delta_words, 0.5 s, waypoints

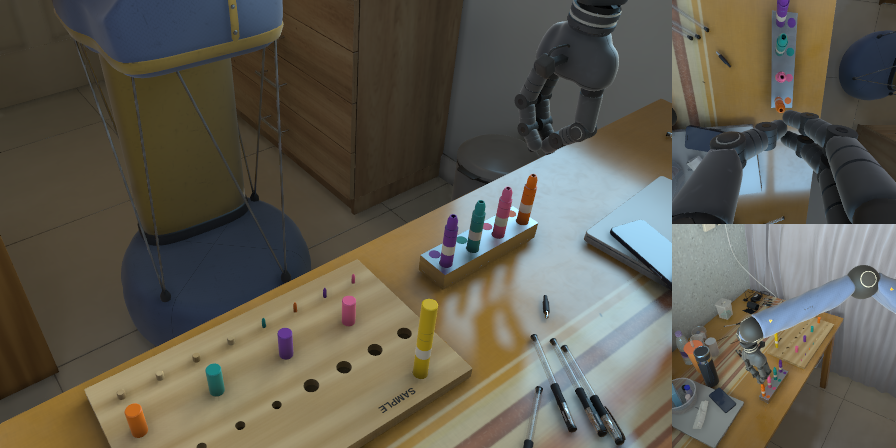R 311 503 805, -7 99 7, -57 -10 82, 0, tips 0 -7 176, 15 7 178, -15 6 178. Base. Camera 686, 0 64 77, 100 0 0

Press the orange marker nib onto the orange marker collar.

R left 50 up 13 near 26 open 12t500490500i500509500m500510500 B500500500
